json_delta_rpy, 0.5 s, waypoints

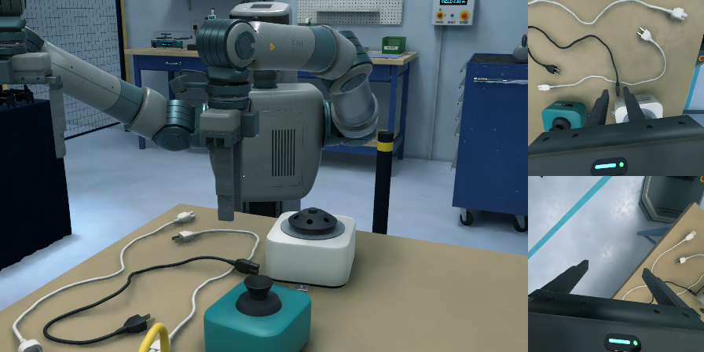R 559 -469 1035, 0 0 -100, 0 100 0, 128. L 684 -106 965, -1 0 -100, -95 33 1, 34. Base. Camera 1534 -114 1279, -95 7 -29, 7 100 0

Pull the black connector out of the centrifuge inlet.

{"right": {"position": {"x": 0.1, "y": 0.1, "z": -0.1}, "rotation": {"roll": 0.1, "pitch": 0.0, "yaw": 0.0}}, "left": {"position": {"x": -2.0, "y": -3.3, "z": 13.3}, "rotation": {"roll": 0.1, "pitch": -0.1, "yaw": 0.0}}, "base": {"forward": -0.1, "left": -0.2, "turn_left": 0.0}}
